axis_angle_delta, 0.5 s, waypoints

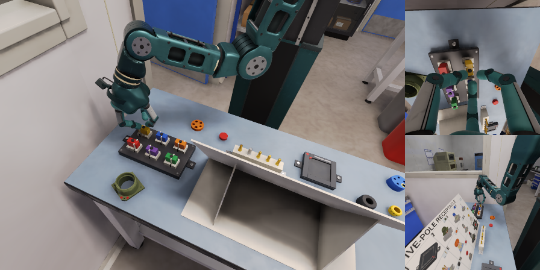R 297 -284 82, -18 9 -98, -83 53 20, 17, tips 0 -19 151, 16 9 151, -11 6 150. Base. Camera 629 9 547, -60 -20 -77, -40 91 7

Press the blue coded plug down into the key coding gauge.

position: -1.9 3.1 7.6; rotation: 0.69 0.54 -0.49 0.1; gripper: 4.6; thumb: 0.0 -1.3 0.1; index: 1.2 0.7 0.1; middle: -1.6 0.9 0.2
base: 0.0 0.0 0.0
